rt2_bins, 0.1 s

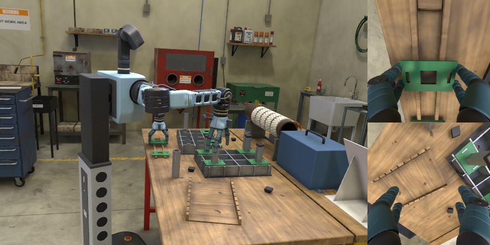R 274 -508 213, 0 0 -100, 91 41 0, 112, tips 19 -64 131, 19 64 131, -19 64 131, -19 -64 131. L 349 133 25, -1 0 -100, 90 -43 -1, 95, tips 19 55 131, 19 -56 132, -19 -56 132, -19 55 132. Base. Camera -547 -1387 619, 56 79 -25, 82 -57 6

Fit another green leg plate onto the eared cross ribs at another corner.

0 128 128 128 128 128 128 0 128 128 128 128 128 128 128 128 128 128 128 128 134 129 138 128 128 139 72 128 128 128 128 128 128 128 128 128 128 128 128 128 128 128
